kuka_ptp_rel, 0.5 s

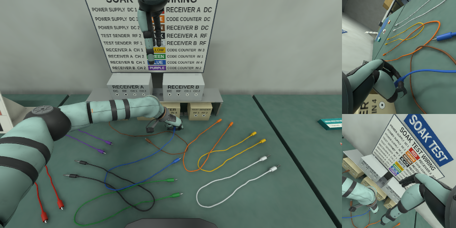R joints 144 39 -93 90 -106 94 -129, 467 41 432, 0 0 -100, 100 0 0, 81, tips 13 -10 103, 18 89 104, 3 90 105. L joints 80 35 -81 82 106 -44 -27, 529 -17 36, 18 -1 -98, 1 100 -1, 1, tips 14 -29 90, 16 -47 92, 6 -37 53. Torso joints 230. Base. Head 0 39. Camera 153 1 554, 68 0 -73, 0 -100 0

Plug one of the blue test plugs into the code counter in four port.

L: PTP_REL {A1 -0.16, A2 -6.87, A3 5.22, A4 -18.06, A5 16.87, A6 -13.07, A7 -9.43}
L: GRIP(0.0)
